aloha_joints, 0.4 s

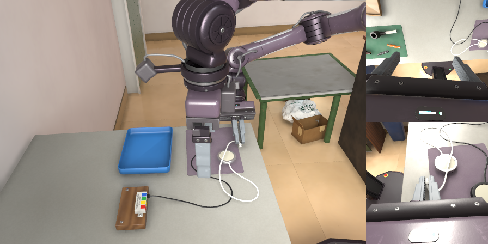R joints 46 54 -60 83 -67 33 -168, 457 -158 23, -12 83 -54, 99 15 0, 7. L joints 140 28 -133 88 -78 43 138, 525 218 298, 0 0 -100, 0 -100 0, 110. Torso joints 691. Camera 486 645 643, 15 -81 -57, -99 -14 -6
[2.449, 0.494, -2.321, 1.540, -1.365, 0.749, 2.401, 1.00, 0.798, 0.947, -1.049, 1.442, -1.176, 0.583, -2.936, 0.06, 0.691]

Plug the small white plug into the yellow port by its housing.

[2.449, 0.493, -2.321, 1.539, -1.365, 0.749, 2.401, 1.00, 0.787, 0.965, -0.940, 1.598, -1.117, 0.501, -2.695, 0.00, 0.691]
